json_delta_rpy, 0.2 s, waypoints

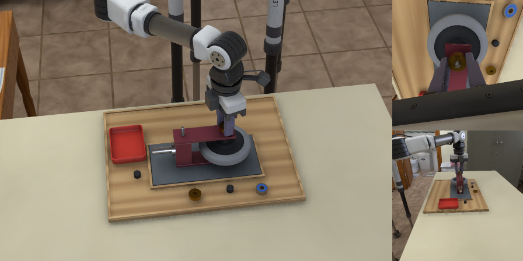R 722 111 132, 0 0 -100, 81 59 0, 27. Base. Camera 1763 281 1227, -67 -15 -73, -21 98 -1

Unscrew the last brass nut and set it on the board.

{"arm": {"position": {"x": -1.0, "y": 2.0, "z": 1.5}, "rotation": {"roll": 0.0, "pitch": 0.0, "yaw": 32.6}, "grip": 0.00}, "base": {"forward": 0.1, "left": 0.0, "turn_left": 0.0}}
